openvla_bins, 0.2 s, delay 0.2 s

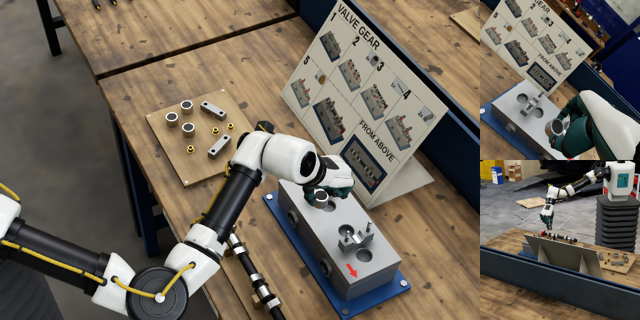R 161 69 1268, -1 65 76, 82 -43 37, 15, tips 15 26 124, 15 66 125, 7 45 63, -10 42 56, -22 42 51. Base. Camera 1197, 0 -64 -76

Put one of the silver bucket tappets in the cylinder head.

152 147 120 129 133 135 0 128 128 128 128 128 128 128 128 128 128 128 128 128 128 128 128 128 128
